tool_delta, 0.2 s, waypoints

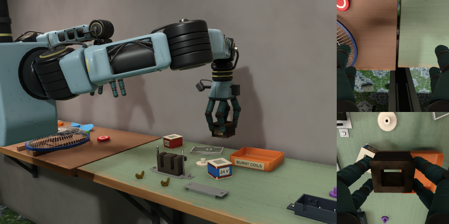R 150 234 996, -1 100 0, 64 1 77, 51, tips 19 -33 131, 19 34 131, -19 33 131, -19 -34 131. L -228 141 1221, 0 100 0, 75 0 -66, 112, tips 19 66 131, 19 -66 131, -19 -66 131, -19 66 131. Base. Camera 367, -1 18 98, 100 6 0

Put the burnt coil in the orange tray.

R460545518499499499485t500516496i500474493m500474493r500525493 L500500500500500500500 B500500500
